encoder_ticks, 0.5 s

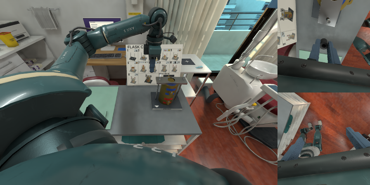R joints -14 135 43 92 -44 105 -149, 373 -303 476, 0 0 -100, 0 -100 0, 110. L joints 93 57 -78 96 -86 104 -8, 469 307 257, 0 0 -100, -75 -66 0, 19. Torso joints 480. Base. Head 42 45. Camera 90 55 530, 52 47 -71, 67 -74 0
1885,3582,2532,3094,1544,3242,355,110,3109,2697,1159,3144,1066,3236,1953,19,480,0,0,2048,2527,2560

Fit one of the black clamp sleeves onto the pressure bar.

1885,3582,2532,3094,1544,3242,355,110,3134,2425,1148,2877,1029,3235,1953,14,480,0,0,2048,2527,2560
